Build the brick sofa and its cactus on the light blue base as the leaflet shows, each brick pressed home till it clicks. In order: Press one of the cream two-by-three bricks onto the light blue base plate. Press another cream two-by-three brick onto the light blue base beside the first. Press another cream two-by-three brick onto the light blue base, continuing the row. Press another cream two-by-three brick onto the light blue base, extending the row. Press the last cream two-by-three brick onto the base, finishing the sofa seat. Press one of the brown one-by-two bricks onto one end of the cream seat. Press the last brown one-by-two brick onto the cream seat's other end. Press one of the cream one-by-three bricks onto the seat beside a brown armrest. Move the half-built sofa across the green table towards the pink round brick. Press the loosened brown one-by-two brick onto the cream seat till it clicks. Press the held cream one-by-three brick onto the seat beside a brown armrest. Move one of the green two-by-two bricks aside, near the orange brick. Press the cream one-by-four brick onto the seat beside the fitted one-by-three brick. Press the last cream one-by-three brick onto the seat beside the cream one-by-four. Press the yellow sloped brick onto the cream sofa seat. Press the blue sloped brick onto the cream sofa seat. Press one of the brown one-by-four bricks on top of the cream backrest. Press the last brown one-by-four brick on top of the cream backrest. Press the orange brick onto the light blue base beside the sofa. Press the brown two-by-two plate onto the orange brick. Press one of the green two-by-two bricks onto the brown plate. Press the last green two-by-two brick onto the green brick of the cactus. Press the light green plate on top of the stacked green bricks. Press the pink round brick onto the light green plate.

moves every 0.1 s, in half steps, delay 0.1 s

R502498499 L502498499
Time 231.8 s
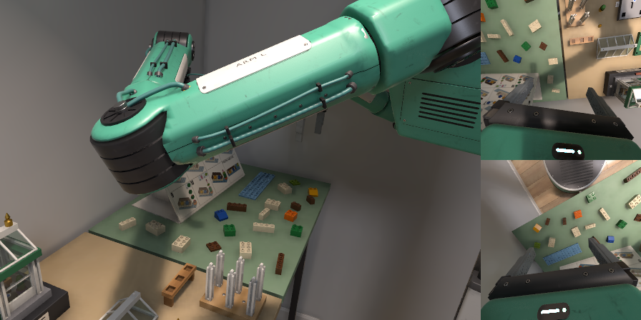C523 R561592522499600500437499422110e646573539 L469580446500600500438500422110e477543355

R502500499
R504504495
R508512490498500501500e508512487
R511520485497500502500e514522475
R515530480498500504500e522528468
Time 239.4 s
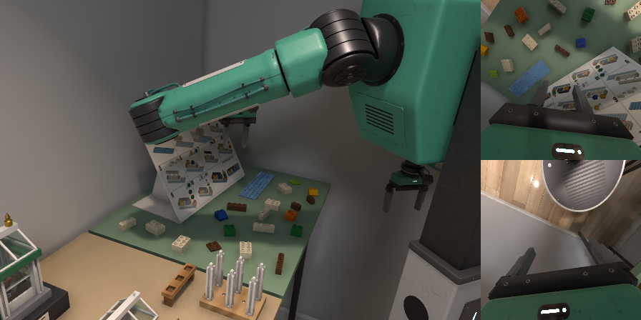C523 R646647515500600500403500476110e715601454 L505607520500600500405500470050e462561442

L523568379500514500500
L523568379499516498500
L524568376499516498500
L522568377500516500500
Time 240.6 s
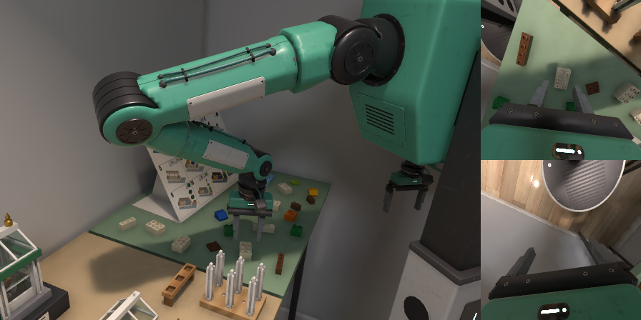C523 R646647515500600500403500476110e715602454 L517644454500600500400500499050e460544397

hold
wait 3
L503498500
hold
hold
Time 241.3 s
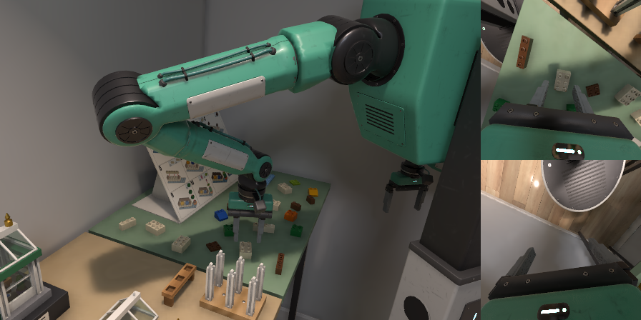C523 R646647515500600500403500476110e715602454 L517645454501600500400501499050e460544397

hold
L500510497501500502500
L499524498
L500532497
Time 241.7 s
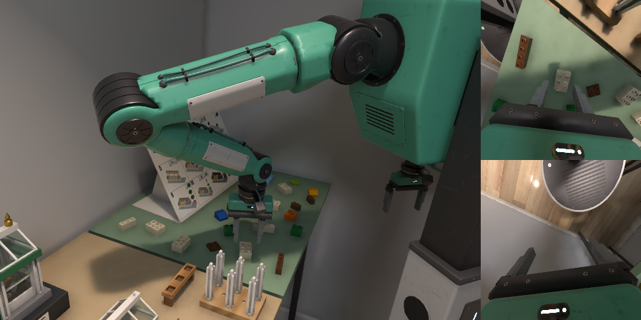C523 R646647515500600500403500476110e715602454 L517646454500600500400500499050e460545397

L502532499
L502526499e503516508
L502516499
L502506499501500502500
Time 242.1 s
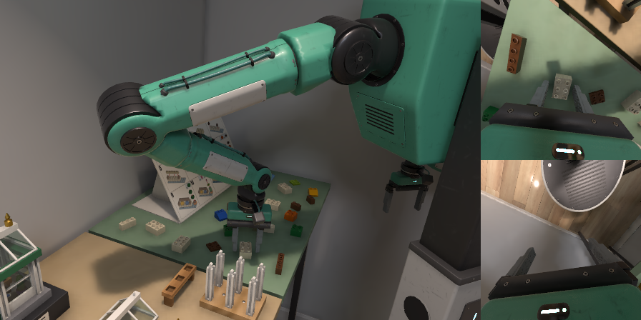C523 R646647515500600500403500476110e715602454 L517653453500600500400500499050e461549398

L502500499
hold
L503498500500500500471
hold
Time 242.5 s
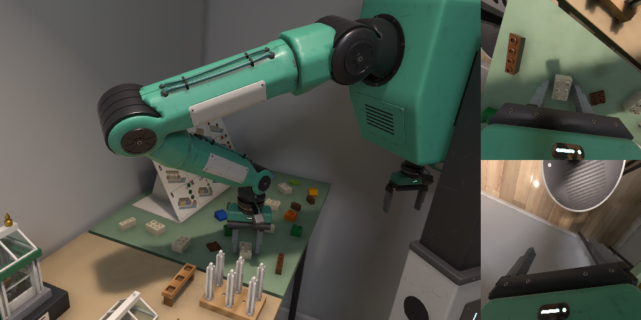C523 R646647515500600500403500476110e715602454 L516653453499600500400499499050e461549398

L502498499
hold
hold
hold
L502478499
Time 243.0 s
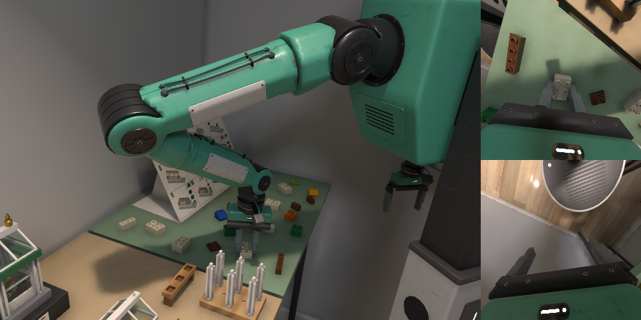C523 R646647515500600500403500476110e715602454 L517653454499600500400499499031e461549398

L502460506500498500500
L503456539500484500500
L503466578500468500500
L505480609500456500500
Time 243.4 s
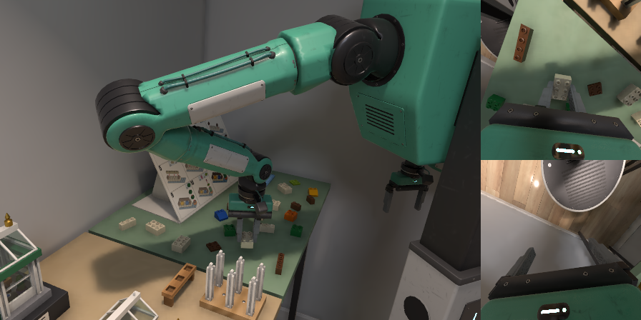C523 R646647515500600500403500476110e715602454 L517646459500600501400500492031e460547398

L504492624500450500500
L504498629500448500500
L505498626500448500500e530580582
L505496626501448502500e532572588
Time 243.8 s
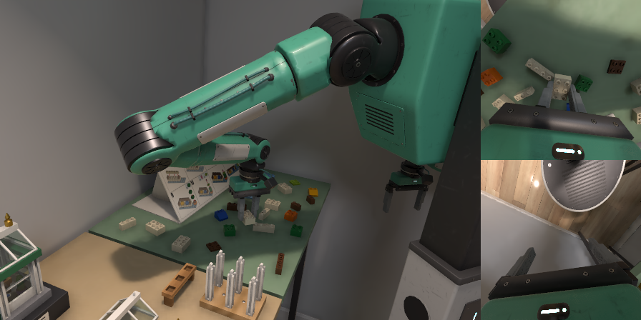C523 R646647515500600500403500476110e715602454 L517645485500600500410500456031e464564411

L504496629501446502500
L504498629500446500500
L504498629500448500500
L504500621501452502500
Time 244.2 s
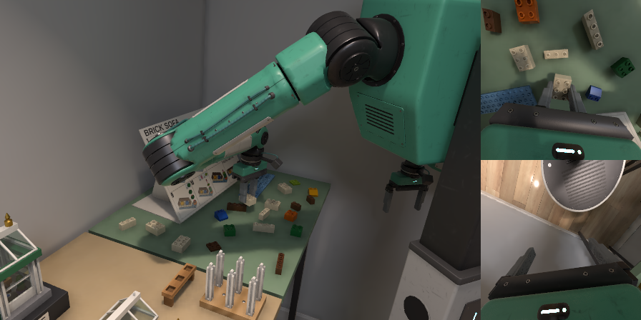C523 R646647515500600500403500476110e715602454 L518645512500600499434499425031e472578430

L503502613501454502500
L503504585503464500500
L502506559503474500500
L501504526
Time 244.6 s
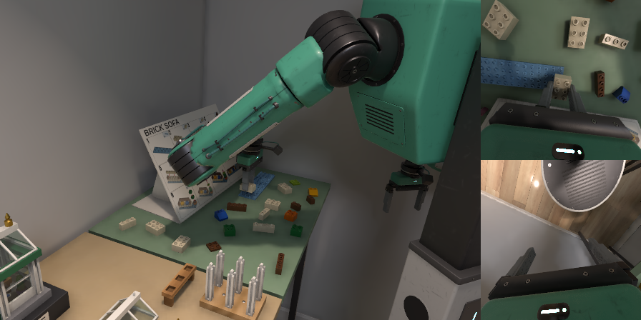C523 R646647515500600500403500476110e715602454 L518646534500600499459499409031e482587447

L500500507
hold
L500498497500500500500
L500500497
L500512497e500498503
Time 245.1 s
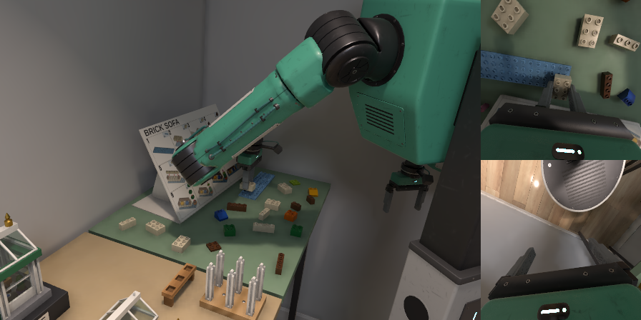C523 R646647515500600500403500476110e715602454 L518646536500600500462500408031e483588450

L502524496501500502500
L500522497
L498516497
L500506500
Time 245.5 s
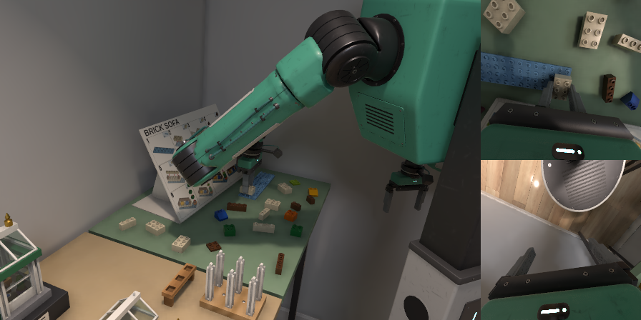C523 R646647515500600500403500476110e715602454 L518650536499600500462500408031e484588450

L506500498
L502502499
L494502499
hold
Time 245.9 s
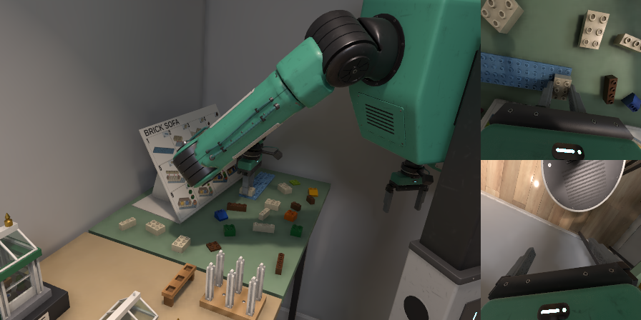C523 R646647515500600500403500476110e715601454 L518651536499600500462500408031e484588450

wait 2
L500500497
hold
L499500498
L497500500
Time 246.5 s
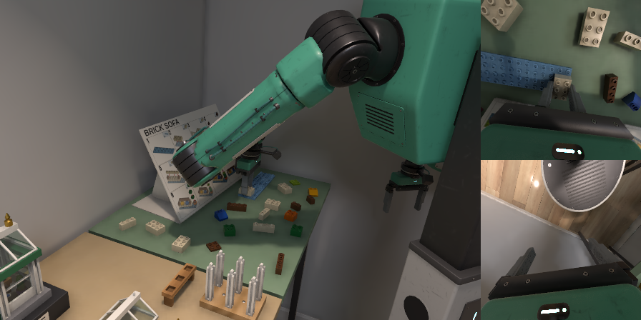C523 R646647515500600500403500476110e715602454 L517651536499600500462500408031e484588450

hold
L499502498
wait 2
L502498499500502500500
L503494498
L502496499
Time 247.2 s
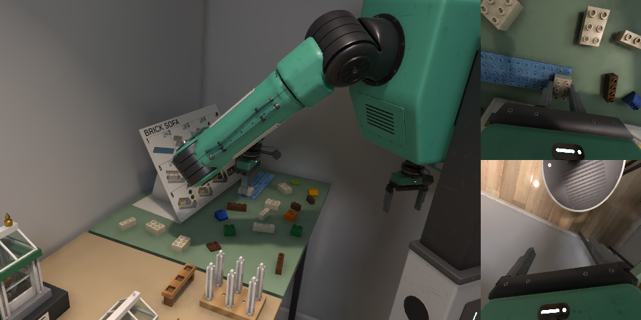C523 R646647515500600500403500476110e715602454 L517651536499600500461500408031e484588450

L499500498
L500502497
hold
L499500498
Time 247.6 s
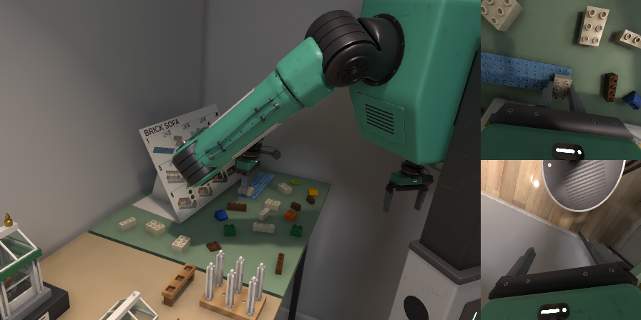C523 R646647515500600500403500476110e715602454 L517651536499600500461500408031e484588450

L497502500
L496502501
hold
hold
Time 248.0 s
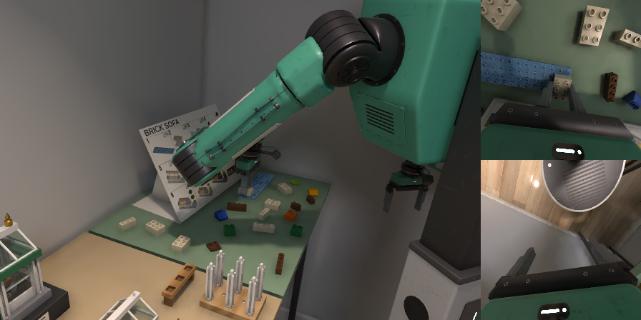C523 R646647515500600500403500476110e715601454 L517651536499600500461500408031e484588450

hold
L500512497
L502522496
L504528495
hold
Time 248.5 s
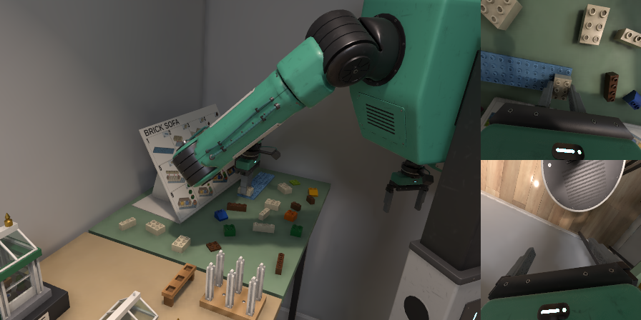C523 R646647515500600500403500476110e715601454 L517651536499600501461500408031e484588450

L502520496497500500500
L502508496
L503506498
hold
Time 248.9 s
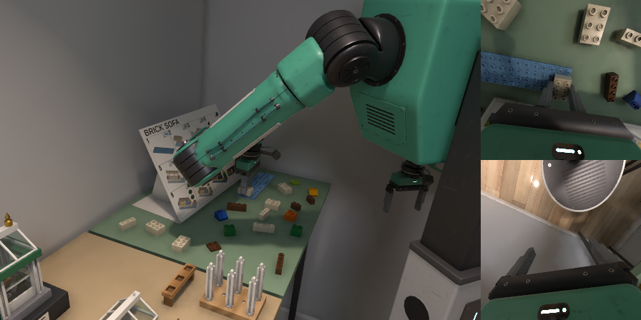C523 R646647515500600500403500476110e715602454 L517651536498600500461500408031e484588450

hold
hold
L502502499
L500500497500502500500
L499500498
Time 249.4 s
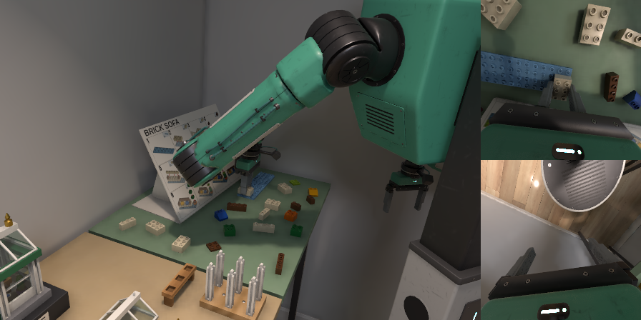C523 R646647515500600500403500476110e715602454 L517651536498600500461499408031e484588450

L496500498
hold
L499502498
hold
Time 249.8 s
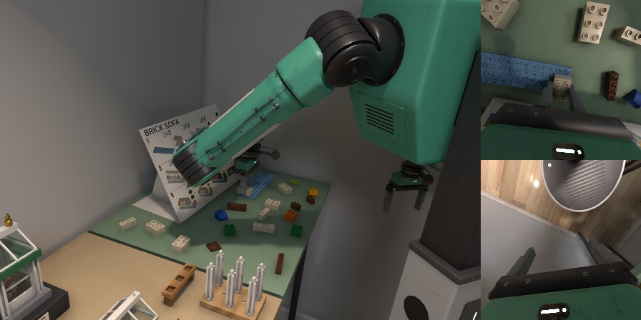C523 R646647515500600500403500476110e715602454 L516651536498600500460499408031e484588450

hold
L503514498
L502524496
L504528495
L504526495
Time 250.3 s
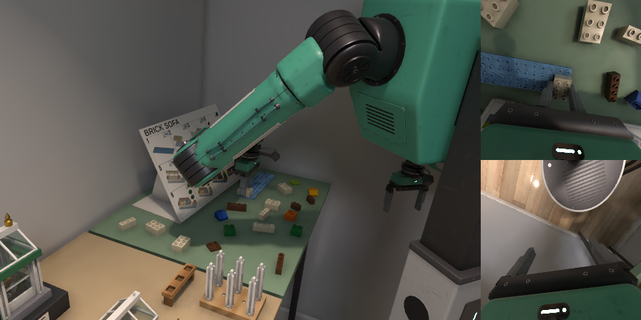C523 R646647515500600500403500476110e715601454 L516652536498600500460500408031e484588450

L502514496
L503502498
L503500498
hold
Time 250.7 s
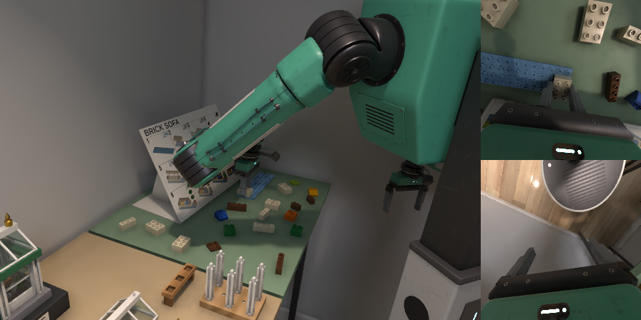C523 R646647515500600500403500476110e715602454 L516652536498600500461500408031e484589449

hold
hold
L500500497
L500500497499500498510
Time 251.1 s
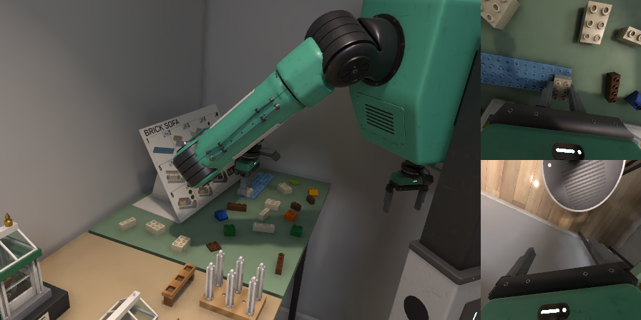C523 R646647515500600500403500476110e715602454 L517652536498600500461500408031e484589449

L500500497499500498507
hold
hold
R497498500500498500460 L500494500
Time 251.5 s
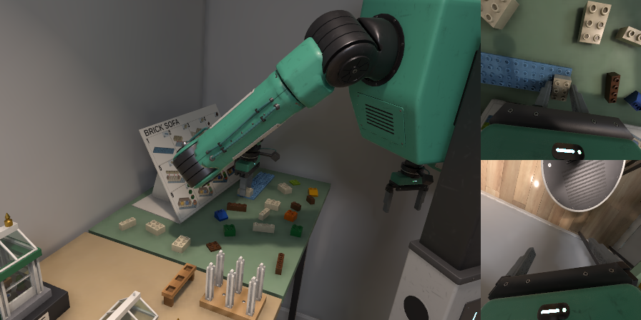C523 R646647515500600500403500476110e715602454 L516652536499600500461499408038e484589449

R480490507500488500460 L500474500501500502500
R457484518500474500466 L499452496501498502528e483484504
R421482530500456500500 L486428480500490500500
R392484541500440500500 L466420455500478500500
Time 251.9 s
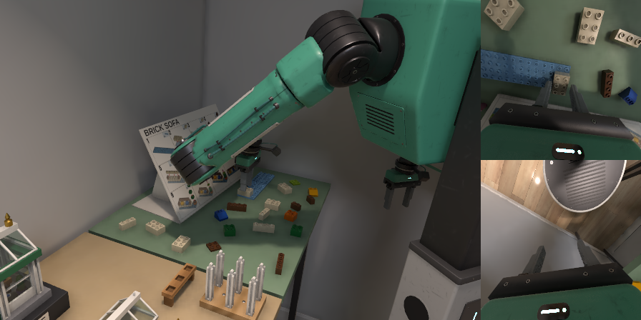C523 R639645518500600500407500464066e712604459 L516646535498600500462500408048e483587450

R376488545500430500500 L445442424500462500500
R369494547498426501500 L427472399499450498500
R369498547498424501500 L421492390499444498500
R367498551500424503500 L418498386500442500500e460446379
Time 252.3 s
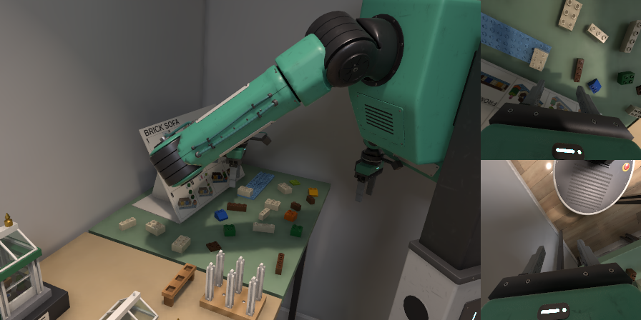C523 R613643528501600500436500423066e696612484 L504635519499600500490500400066e474581435

R371498549500426503500 L421500390500444500500
R369498550498424501500 L421500390499444498500
R371500549498426501500 L422500391499446498500
R369500550498426504500 L419498391500444500500
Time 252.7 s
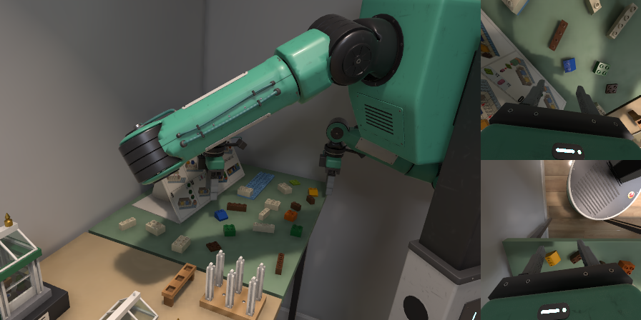C523 R585643538501600500487500401066e674611509 L486636496500600500531500405066e467568409

R374500546498428504500 L415498399500444500500
R383500545500432503500 L408500410500444500500
R406504536500446503500 L399518439500446500500
R437506525500462503500 L398534469500452500500
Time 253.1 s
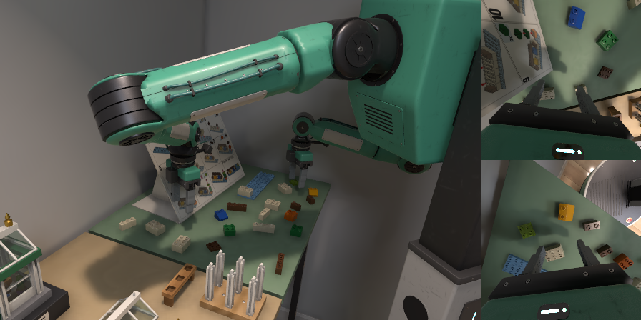C523 R559643548501600500537500407066e651602526 L467636475500600500567500425066e461543393

R470506509500482503500 L422540486500466500500
R491500501500494503500 L449534494500478500500
L481518497500490500500
L496504498
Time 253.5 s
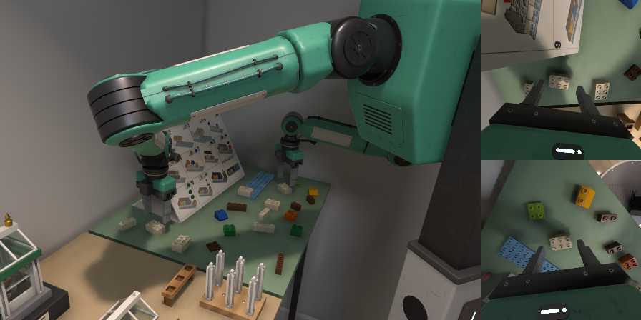C523 R553644550501600500549500413066e644598530 L452644473501600500582499443066e461543392

hold
hold
R500510500501500502500
R497522500
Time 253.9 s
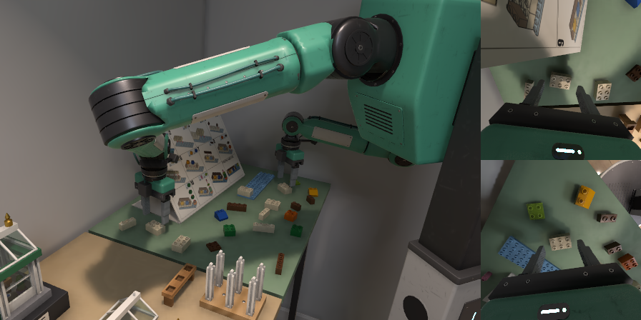C523 R553645550500600500548500412066e644598530 L452644473500600500582500443066e461544392

R499530498501500502500
R500530497
R502524499
R502514499
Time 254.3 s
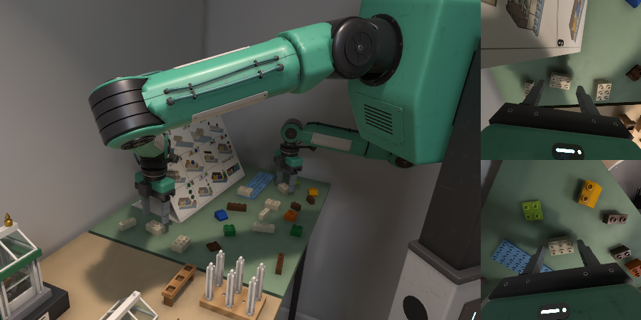C523 R552651550499600500548501412066e644599528 L452644473500600500582500443066e461544392

R502506499
hold
hold
R502498499500502500471
hold
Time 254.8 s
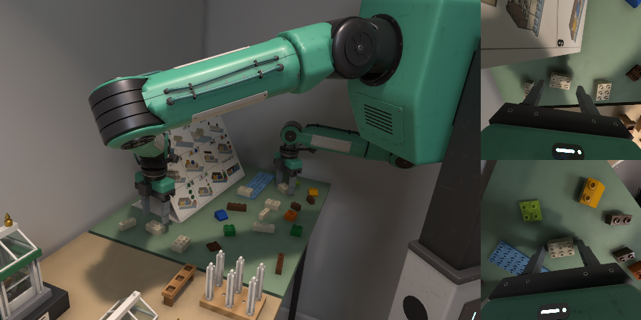C523 R552653550499600500548501413066e644599528 L452644473500600500582500443066e461544392

hold
hold
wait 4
R504498499
hold
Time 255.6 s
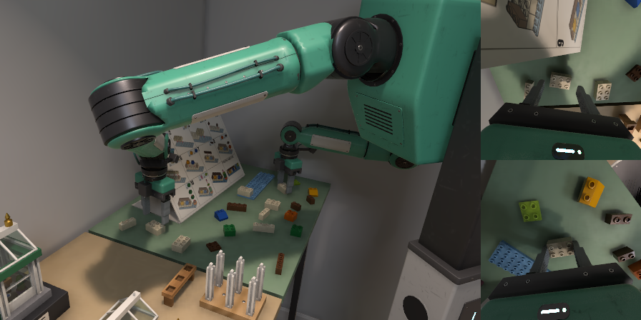C523 R552653550499600500548501412046e643599528 L452644473500600500582500443066e461544392

hold
hold
R502472499500498500500
R492448499500494500500
R452444490500472500500
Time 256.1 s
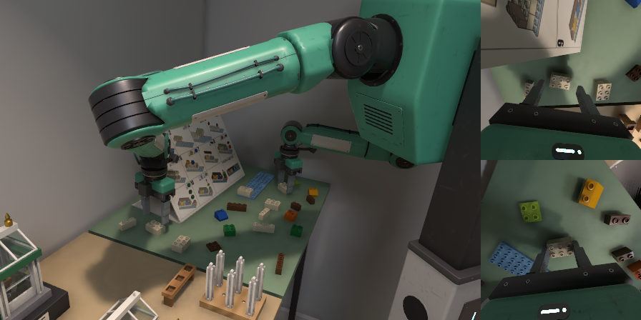C523 R552651550499600500548501412046e644599528 L452644473500600500582500443066e461544392

R407454479500448500500
R378472473500430500500
R376490472500428500500
R398502476500440500500
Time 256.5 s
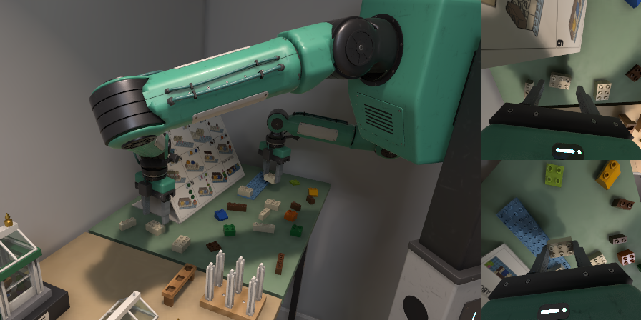C523 R536642547500600500574500433046e628590531 L452644473500600500582500443066e461544392

R430506483501458502500
R467504491500478503500
hold
hold
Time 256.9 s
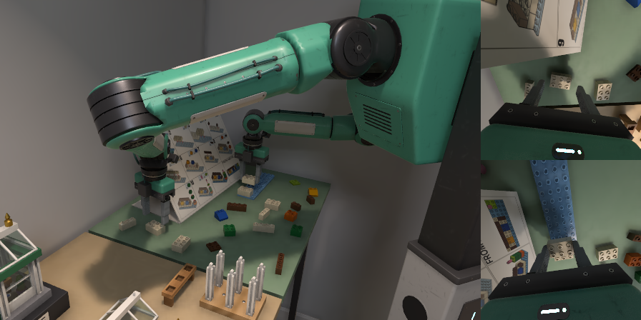C523 R519643543500600500592500460046e612582529 L452644473500600500582500443066e461544392

hold
R503512500
R503524500501500502500
R503528498
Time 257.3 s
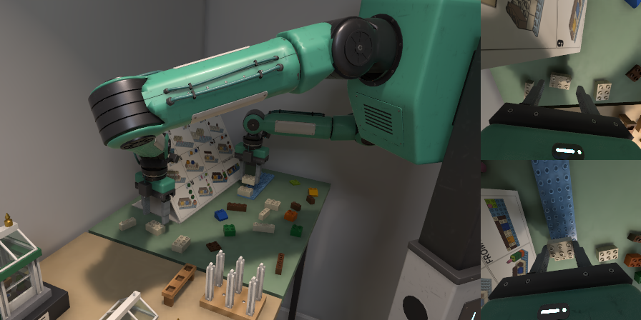C523 R519644543500600500592500460046e612582529 L452644473500600500582500443066e461544392

R502524496
R502518496
R500512497
R499506498
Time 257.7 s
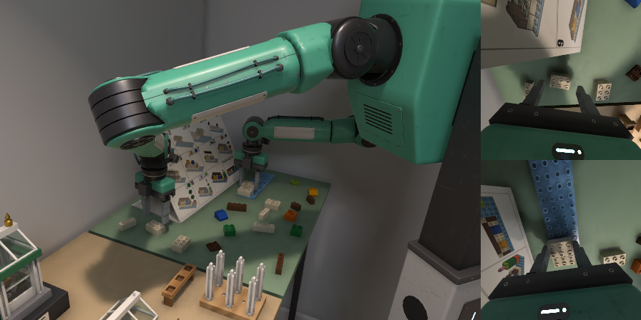C523 R519649543499600500592501460046e611583527 L452644473500600500582500443066e461544392

hold
R503500498
R509500496 L502498499
hold
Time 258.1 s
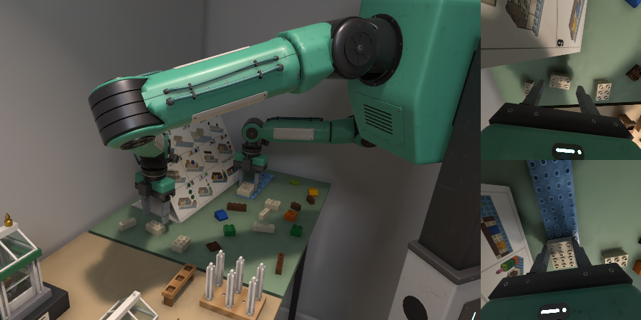C523 R519650543499600500592501460046e611583526 L452644473500600500582500443066e461544392

hold
hold
R504510499
R504520499
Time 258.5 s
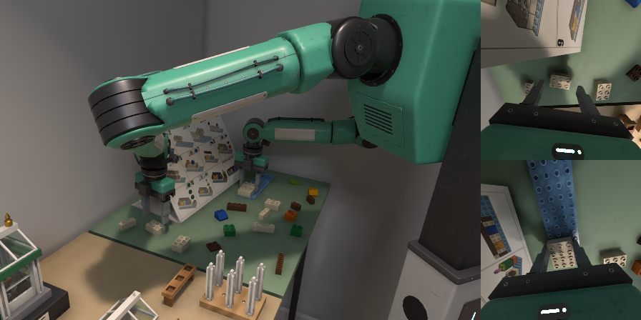C523 R519650542499600501592501460046e612583527 L452644473500600500582500443066e461544392

R504524499
R504522499
R504510499
R503498500500502500510
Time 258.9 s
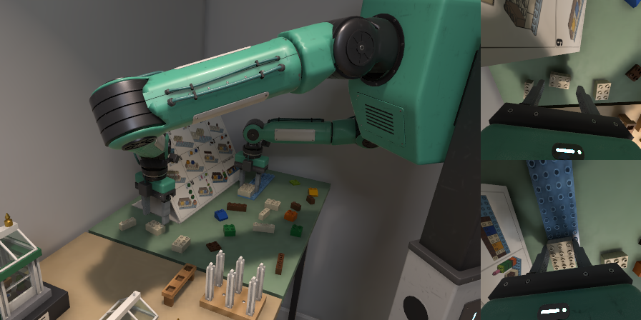C523 R519651542499600501592501460046e611583526 L452644473500600500582500443066e462544392

R503496500500502500507
hold
hold
hold
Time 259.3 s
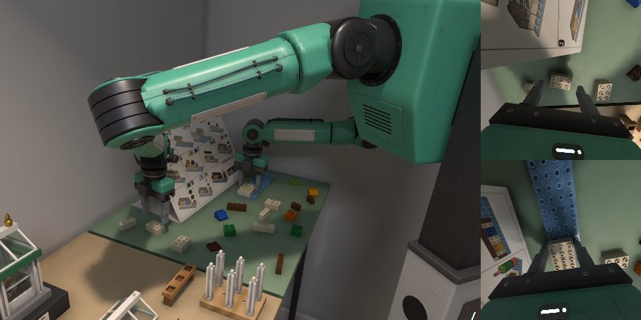C523 R519651543499600501591501460053e612583526 L452645473500600500582500443066e461544392

hold
R502498499
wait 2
R503474498 L500510497498500501500
R508450497500502500512 L500524497
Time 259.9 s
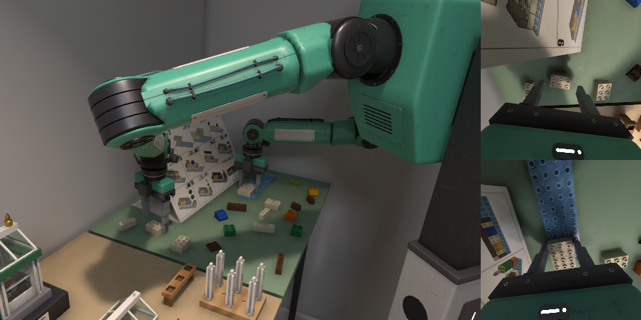C523 R519651542499600501591501460053e612583526 L452644473500600500582500443066e461544392

R532428490500510500500 L500532497
R564424477500520500500 L502532499
R600446465500532500500 L503524498e506522508
R624476455499540498500 L504514499501500502471
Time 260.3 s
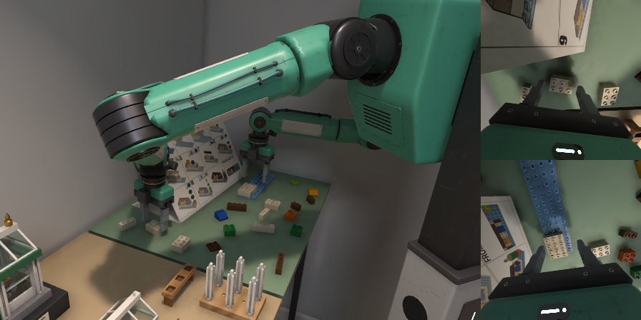C523 R525638540499600501588502453065e620586530 L451651473500600499582499443066e463550392

R637496451499544498500
R640500449499544498500
R637502448499544498500
R637502448498544497500e614548450
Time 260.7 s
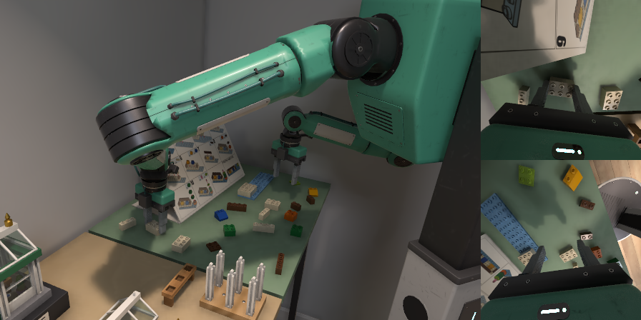C523 R552635531498600501570502429065e645599527 L451653473500600499582500443047e464551393

R638502450498544497500e615542442 L502498499
R638502450499546498500
R637500448500544497500
R635500450500544497500
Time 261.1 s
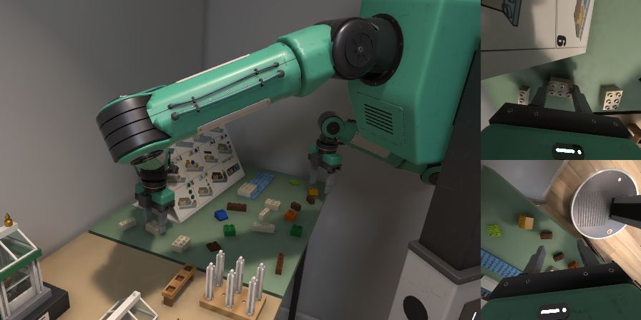C523 R580635521499600500544501410065e670608516 L451653472500600499582500443047e464551393

R634502451499544498500
R624506455499540498500
R599508463499532498500
R569508474499522498500
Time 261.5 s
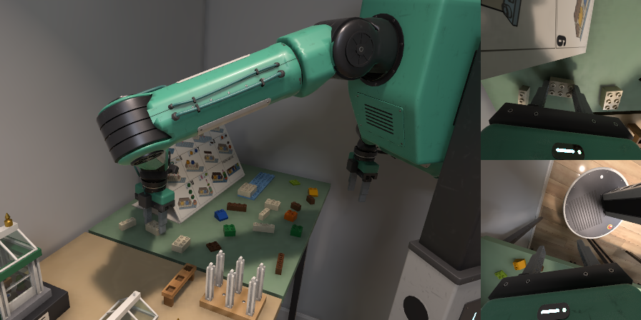C523 R607635511499600500514500401065e696608502 L451653472500600499582500443047e464552393

R535506488
R514504495500504497500
hold
R502498499500500500500
